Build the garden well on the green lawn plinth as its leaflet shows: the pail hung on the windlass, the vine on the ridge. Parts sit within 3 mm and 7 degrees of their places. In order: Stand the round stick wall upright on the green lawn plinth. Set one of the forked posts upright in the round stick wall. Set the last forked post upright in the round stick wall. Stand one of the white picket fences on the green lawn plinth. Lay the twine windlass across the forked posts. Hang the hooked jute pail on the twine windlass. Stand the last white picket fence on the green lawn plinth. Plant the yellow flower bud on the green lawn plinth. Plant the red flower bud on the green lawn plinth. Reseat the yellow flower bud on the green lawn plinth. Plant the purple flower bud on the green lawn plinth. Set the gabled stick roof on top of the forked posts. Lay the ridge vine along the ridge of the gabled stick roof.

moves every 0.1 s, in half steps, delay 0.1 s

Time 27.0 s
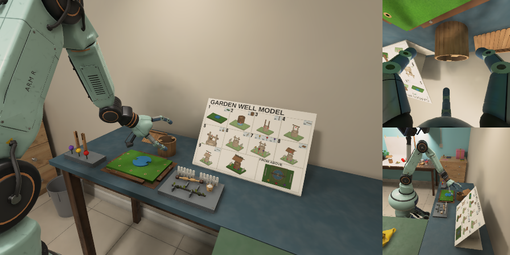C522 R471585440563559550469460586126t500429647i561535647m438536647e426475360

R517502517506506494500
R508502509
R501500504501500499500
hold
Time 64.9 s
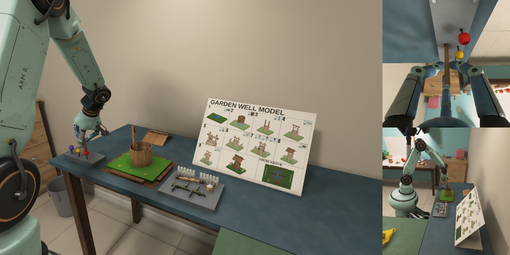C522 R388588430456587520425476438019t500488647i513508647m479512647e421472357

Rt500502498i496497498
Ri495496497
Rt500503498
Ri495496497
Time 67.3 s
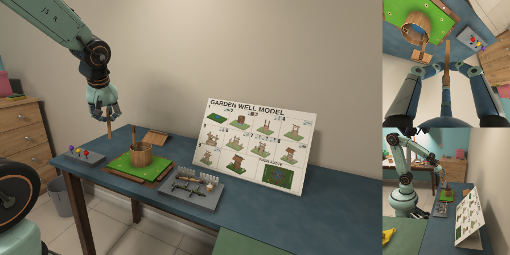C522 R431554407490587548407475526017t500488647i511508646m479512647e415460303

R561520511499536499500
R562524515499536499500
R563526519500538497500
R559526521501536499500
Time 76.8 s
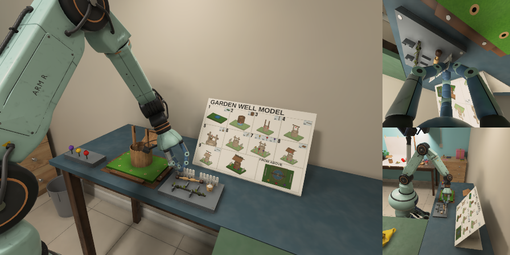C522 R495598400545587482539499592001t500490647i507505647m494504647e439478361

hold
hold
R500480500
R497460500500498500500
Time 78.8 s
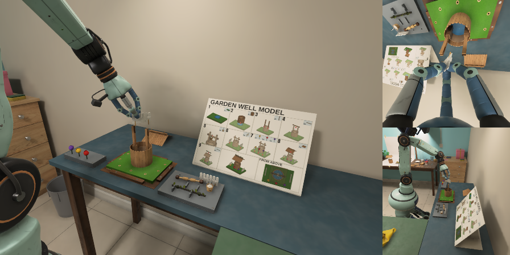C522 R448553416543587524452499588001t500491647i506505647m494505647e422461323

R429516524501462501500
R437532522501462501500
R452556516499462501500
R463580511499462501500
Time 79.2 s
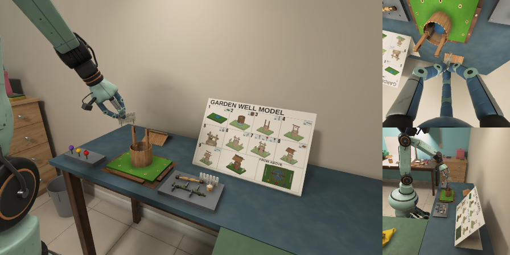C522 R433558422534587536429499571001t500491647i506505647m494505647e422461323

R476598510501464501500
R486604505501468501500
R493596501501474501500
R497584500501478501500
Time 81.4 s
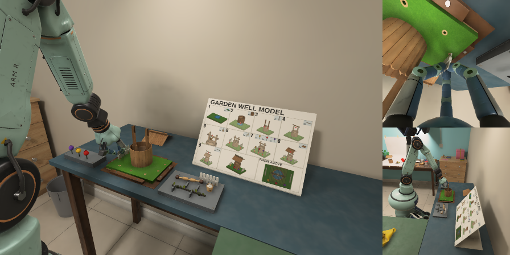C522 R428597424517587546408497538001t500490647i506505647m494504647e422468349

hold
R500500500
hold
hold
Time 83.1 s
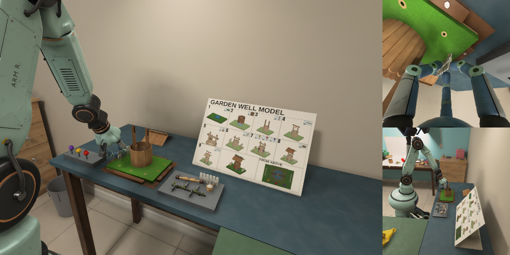C522 R428597424517587546408497538018t500482647i514509647m485509647e422469350

R496472501
R499466501
R500466500
R500478500
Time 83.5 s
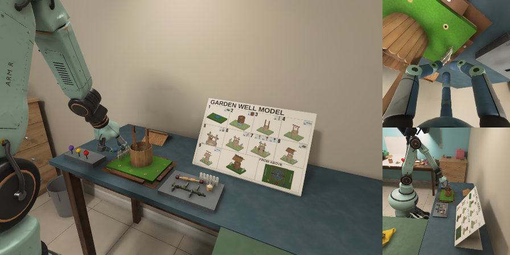C522 R428591424517587546408497539019t500483647i514509647m485509647e422467346

R500492500
hold
R500500500
hold
R500498500
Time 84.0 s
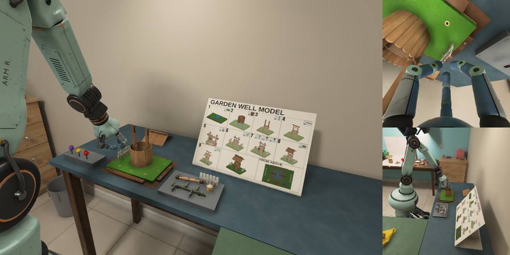C522 R428589424517587546408497538019t500483647i514509647m485509647e422466343

R500484500
R500466500
R500450500
R501442501
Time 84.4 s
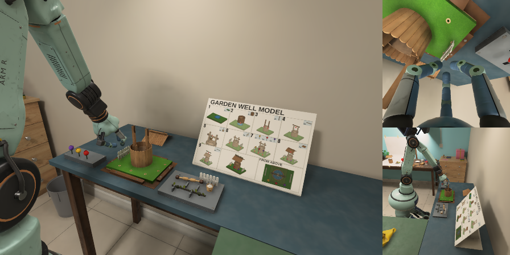C522 R428586424517587546408497538019t500483647i514509647m485509647e422465340

R500440500
R499438499
R500438500
R500442500
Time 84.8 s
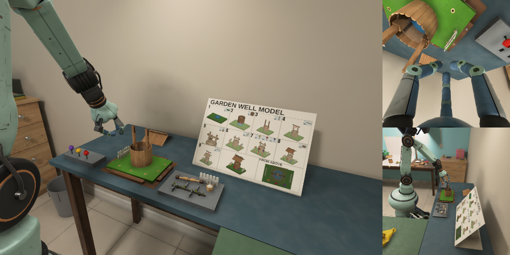C522 R428572424517587546408497539019t500483647i514509647m485509647e422462329

R499446501
R500456500
R501474501
R501492501
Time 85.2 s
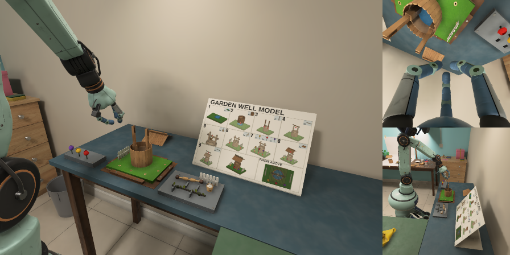C522 R428560424517587546408497538019t500483647i514509647m485509647e422461321

hold
hold
hold
Rt500493503i507504503m493504503
Rt500474506i524514506m476514506
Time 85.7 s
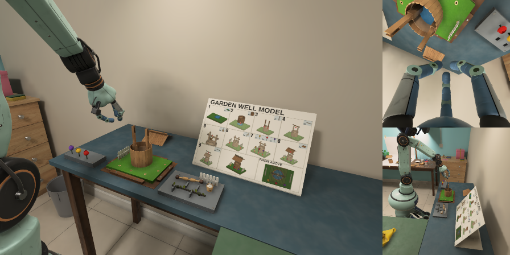C522 R428559424517587546408497538019t500482647i515509647m485509647e422461321

Rt500452504i543524504m459524504
Rt500450498i547526497m454526497
Rt500464494i535520494m465520494
Rt500479494i519511494
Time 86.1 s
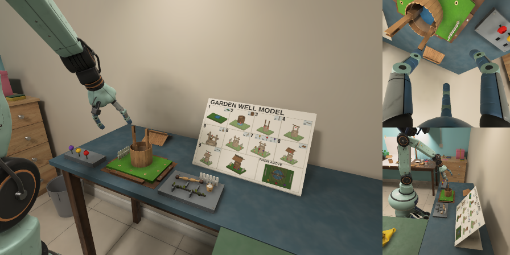C522 R428559424517587546408497538119t500432651i558534651m442534651e422461321

Rt500489497
hold
hold
R503502494503510500500t500506500i496498500m504498500
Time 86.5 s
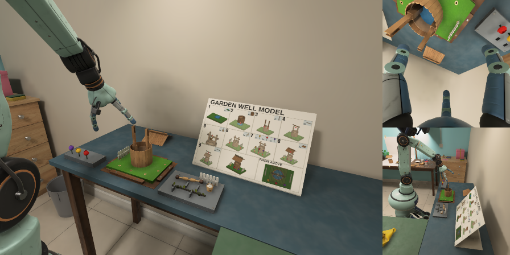C522 R428559424517587546408497538142t500416647i571541647m429541647e422461321

R506504489506520503500t500514500i490494500m510494500
R510506482508528506500i490494500
R513506479511536506500t500510499i491495499m509495499
R514506478511540506500t500506500i491495500m509495500
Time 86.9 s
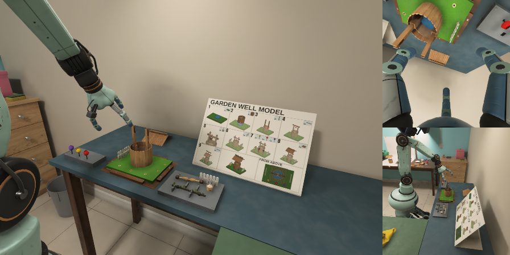C522 R429560422521586547414494550127t500428647i562536647m438536647e422461319

R515508475513542507500t500505500i490494500m509495500
R516510473514546509500t500505500i490494500m510494500
R517510472514550509500t500506500i490494500m509494500
R517510472515552507500t500508500i490494500m510494500
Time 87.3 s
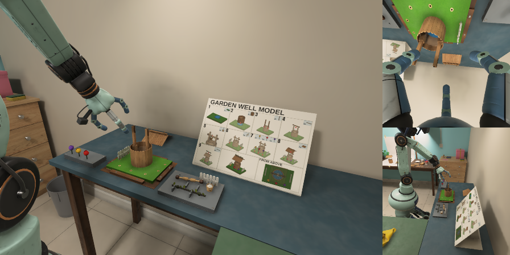C522 R433562415533583546439481577102t500437647i549528647m450529647e423460317

R519510471515556507500t500508500i490494499m510494500
R519510468515556510500t500509500i490494495m510494496
R519510468517556509500t500509500i490494491m510494492
R520510469517558509500t500509500i488493488m511494488
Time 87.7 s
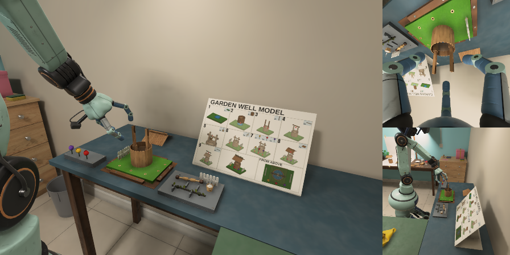C522 R438564408545580540476468592076t500447647i536521644m463521645e423461317

R523510472515558510500t500511496i490494490m510494489
R524508474515558510500t500512491i491495494m510495493
R529506475517556509500t500512488i497499498m503498497
R533504476517556509500t500512490i497499500m504498500
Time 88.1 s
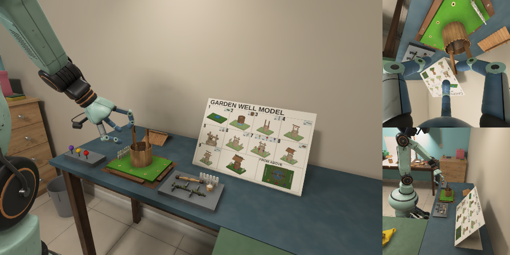C522 R443566402554580528520456588047t500462641i524514633m475514633e423461319

R536502479517556509500t500510494m502499500
R534502481514556509500t500507498i500499500m501500500
R537502481514558509500t500498503i494496497m506497497
R538500482517556509500t500494503i499499500m501500500
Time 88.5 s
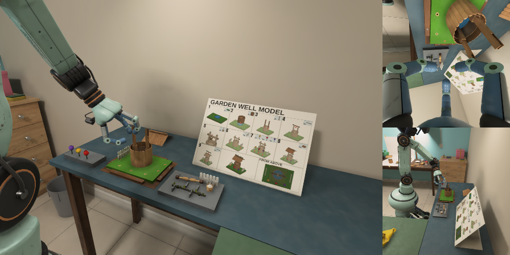C522 R451567397557581513557450565037t500473633i523513633m477513633e422461321

R540500484517556509500t500499499
R541498482517556509500t500507496i500500501m500499500
R541500482515556507500t500506497i501501500m499500500
R541500482517556509500t500503499i501501500m499500500
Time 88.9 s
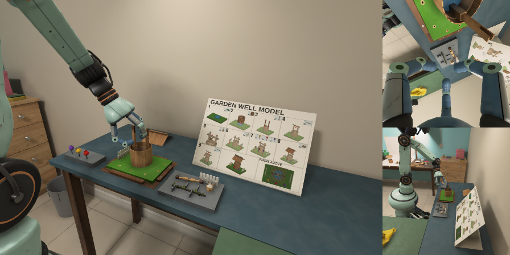C522 R460567393554584500581448527034t500473633i521512632m479512632e422461324

R541500485517556509500
R541504485517556509500
R541510488515554510500
R543516492515556510500
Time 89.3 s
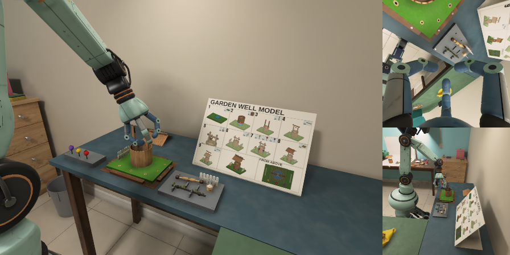C522 R469568389544589490588454484035t500475632i522513632m478513632e422462327

R543522495515556507500
R541528499515556507500
R541532499517556509500
R541534499517554509500
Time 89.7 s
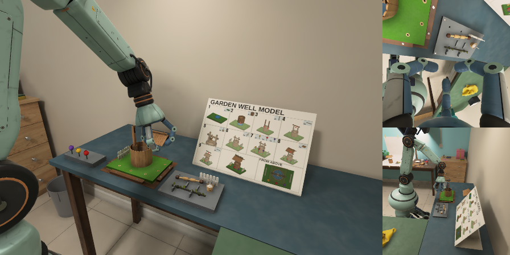C522 R478573388532594484574465443035t500475632i522513632m478513632e425464335

R541536502517556509500
R541536505517556509500
R542540503517556509500
R541540502515554507500
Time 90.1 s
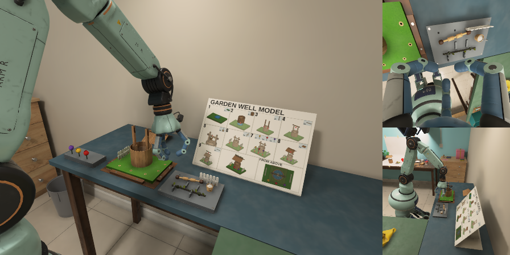C522 R487582389517597486544479413035t500475632i522513632m478513632e433467343

R540538503515554507500
R540538503517554509500
R538538502517552509500
R534534501514546506500
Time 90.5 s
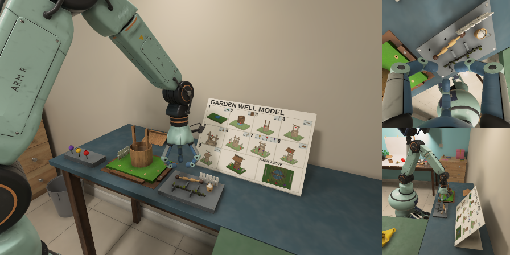C522 R496590389506600493505492400035t500475632i522513632m478513632e442472348

R527526502513538504500
R520520503508528503500
R514514500506518503500
R508506500504510501500
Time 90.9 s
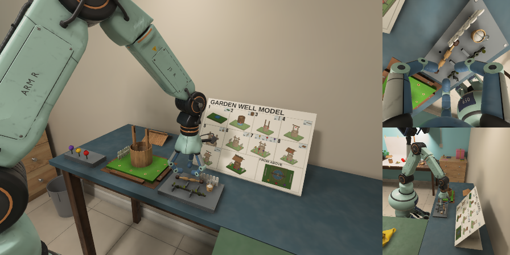C522 R501596390501600499479500402035t500475632i522513632m478513632e449476351

hold
hold
hold
hold
R500516500
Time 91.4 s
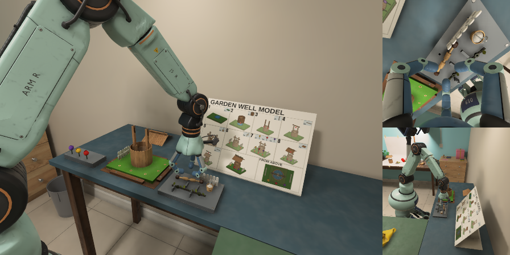C522 R502596390500600501476501403035t500475632i522513632m478513632e450476351

R500530500499500499500
R501534501
R501530501
R500526500
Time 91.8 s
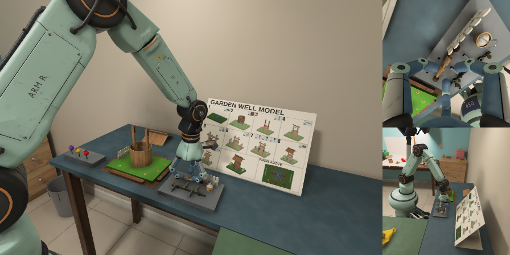C522 R502602390501600500477500403035t500475632i522513632m478513632e452478353

R500518500
R500510500
hold
hold
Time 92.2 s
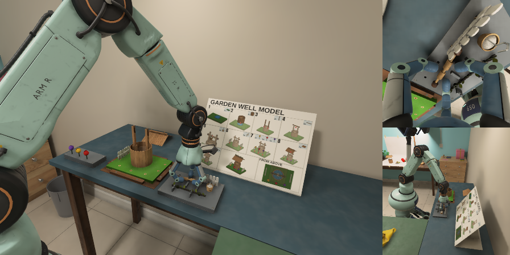C522 R502606390501600500476500403035t500475632i522513632m478513632e454480354

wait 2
R500504500
R500508497
R500508497
R500500500
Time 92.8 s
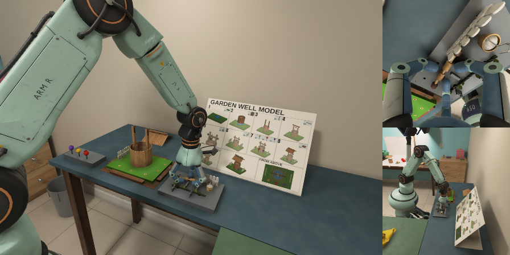C522 R502607390501600500476501403034t500475632i521512632m478513632e455480355

hold
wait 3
Ri501500501
Rt500503501i498499501m503499501
Rt500504500i496498500m504498500
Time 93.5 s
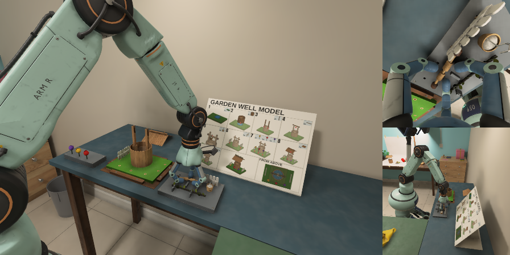C522 R502606390501600500476500403035t500475632i522513632m478513632e454480355

Rt500505500m504498500
Rt500504500i496497500m505497500
Rt500503500i496497500
Rt500503500i496497500m504497500
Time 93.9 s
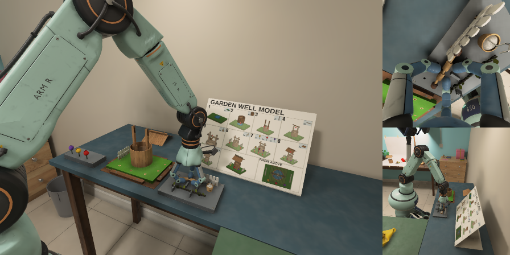C522 R502606390501600500476500403024t500480633i518510633m483510633e454480355

Rt500503500i496498500m505497500
Rt500504500i496498500
Rt500504500i496498500m505497500
Rt500499500i496497500m505497500
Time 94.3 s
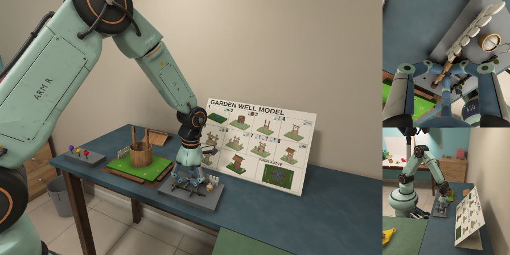C522 R502606390501600500476500403015t500484633i513508633m488508633e455480355

Ri495497500
R500502500m505496499
Ri500500499m505496499
R500502500t500502499i499499499m503498499
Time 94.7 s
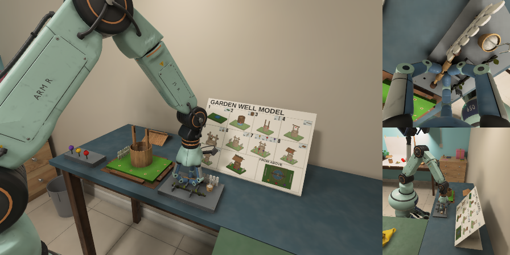C522 R502607390501600500476501403010t500481633i509506633m492505634e455480355

Rt500504498i497498498m503498497
R500502500t500505498i494497497m504497496
Rt500505498i495497497m504497496
R500502500
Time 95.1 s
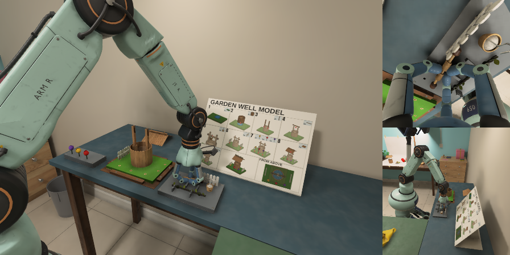C522 R502607390501600500476501403007t500482633i507505632m493505633e455480355

hold
hold
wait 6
R499496496
R497488491
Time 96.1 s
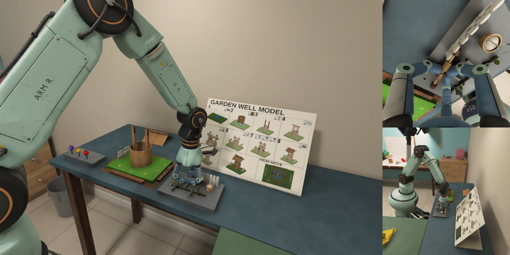C522 R502607390501600500476501403007t500483633i507505632m493505632e455481355

R497480491
R497476494
R497474497500496500500
R494472497499492501500
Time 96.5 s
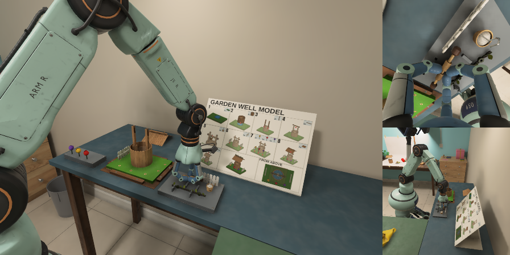C522 R502603389501600500476501403007t500483633i507505631m494505632e453478353

R490468496500486500500
R485468496500478500500
R479464498500470500500
R476462498500466500500
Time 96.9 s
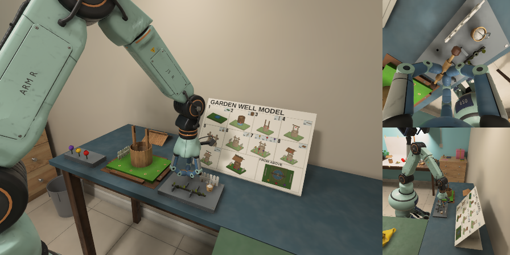C522 R499596388501600500487500401007t500483633i507505631m494505632e448475349

R475460497499464501500
R476460498499462501500
R476460498500462500500
R475460497500462500500
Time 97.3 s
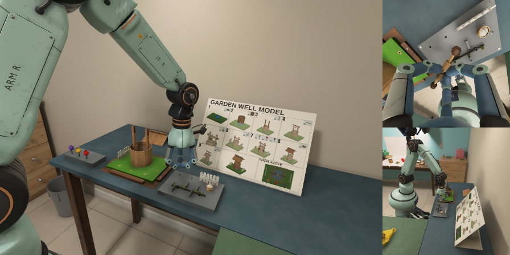C522 R494587387501600500515500401007t500483633i507505631m494505632e441470345

R475460494499462501500
R476460495500464503500
R476460498501464501500
R476460498500462500500
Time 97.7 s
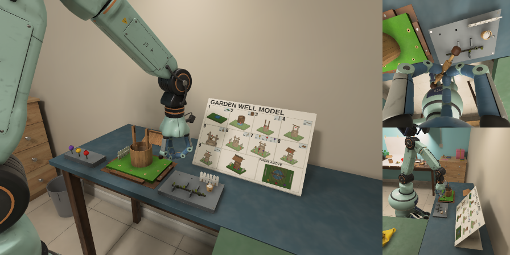C522 R488579386501600500543500410007t500483633i507505631m494505632e435466339

R475460497499462501500
R476462498499464501500
R477466502500464500500
R477472505500462500500
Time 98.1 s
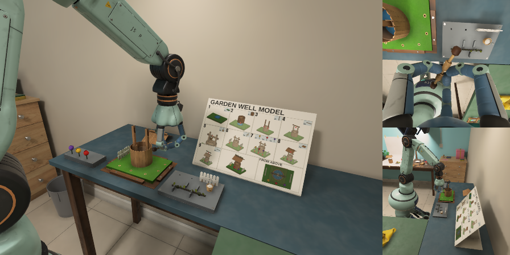C522 R483570386501600500567500426007t500483633i507505631m494505632e428464334

R479480510499464501500
R479484515499464501500
R479488518500462500500
R480492519501462501500
